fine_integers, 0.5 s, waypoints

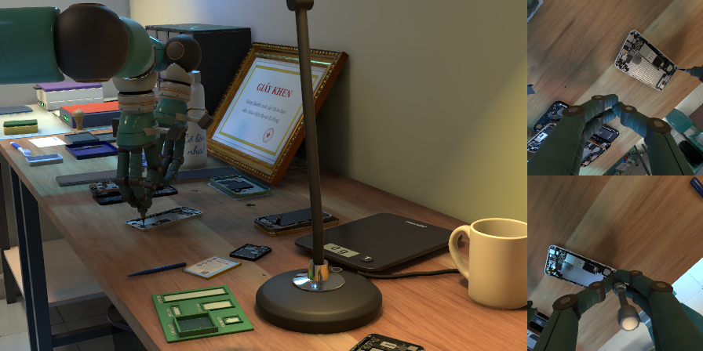R 506 -116 61, 1 0 -100, -74 -67 0, 3, tips 0 -10 144, 12 8 146, -12 12 145. L 581 20 57, -28 -12 -95, -70 -65 29, 0, tips 0 4 145, 12 -4 146, -12 -5 146. Base. Camera 172 -1256 391, 43 87 -25, 90 -45 -2
50612,-11599,6141,-28734,12669,-90,297,0,-999,14425,1151,805,14590,-1152,1210,14535,58117,1998,5671,26473,-11707,-3093,0,0,427,14460,1152,-394,14617,-1152,-511,14590,0,0,0

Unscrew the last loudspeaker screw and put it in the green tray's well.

50577,-11580,5947,-28985,12081,-74,0,0,900,13416,1151,-279,14106,-1151,-847,13585,58126,2005,5643,26470,-11707,-3100,0,0,274,14397,1152,-258,14552,-1151,-408,14547,22,-1,0
